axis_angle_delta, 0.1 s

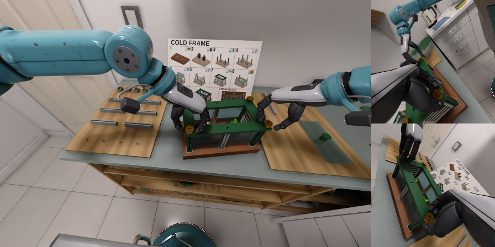R 463 -218 980, 0 -1 -100, 76 65 -1, 32, tips 15 24 124, 24 70 125, 7 71 125. L 418 20 979, 0 0 -100, -16 99 0, 32, tips 15 -23 124, 24 -71 126, 7 -70 126. Base. Head 6 49. Camera 190 8 1254, 66 7 -75, 10 -100 0

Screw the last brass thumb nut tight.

right position: 0.1 -0.1 0.0; rotation: 0.02 0.00 1.00 23.0; gripper: 3.1; thumb: 0.0 0.0 0.0; index: 0.0 0.0 0.0; middle: 0.0 0.0 0.0
left position: -0.1 0.0 0.0; rotation: -0.02 0.02 1.00 22.5; gripper: 3.2; thumb: 0.0 0.1 0.0; index: 0.0 0.0 0.0; middle: 0.0 0.0 0.0
base: 0.0 0.0 0.0
head: 0.1 -0.1
